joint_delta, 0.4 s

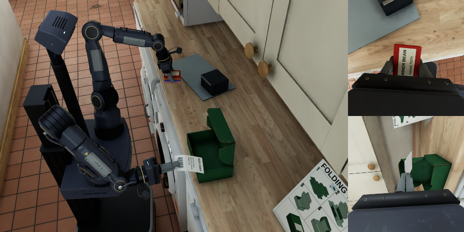R joints 34 -8 -10 140 -72 -62 115, 408 -307 185, 97 26 0, 0 0 -100, 0. L joints -36 -2 -41 105 -20 59 -6, 416 317 133, 28 -3 -96, -9 -100 0, 57. Torso joints 472. Base. Camera 411 -1051 1164, 0 72 -69, 100 -4 -5

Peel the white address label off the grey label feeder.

R500500500500500500500499 L500500500500500500500494 B503484506
